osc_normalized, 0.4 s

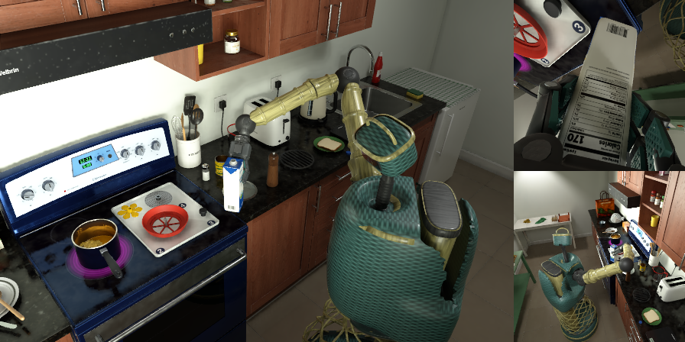R 606 -200 208, 2 73 -68, -100 3 0, 66. Base. Camera 244 1183 1224, 16 -81 -57, -98 -21 2

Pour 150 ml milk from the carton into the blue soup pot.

[0.000, 0.000, 0.000, 0.000, 0.000, 0.000, -0.14, 0.356, 0.040, 0.362]
